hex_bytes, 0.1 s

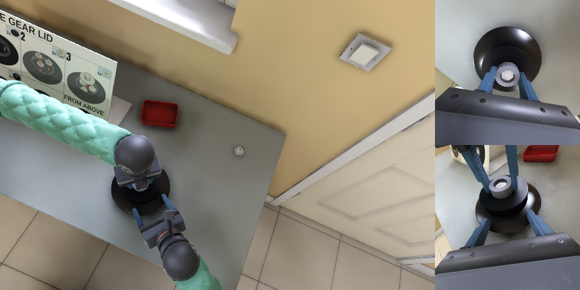R -35 870 193, -43 52 74, 87 0 50, 80. L -69 837 254, 0 100 0, 94 0 34, 46. Camera 905, 17 89 42, 98 -18 0

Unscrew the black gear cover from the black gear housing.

8008007FF80080080045D7FF8008008008016E772A
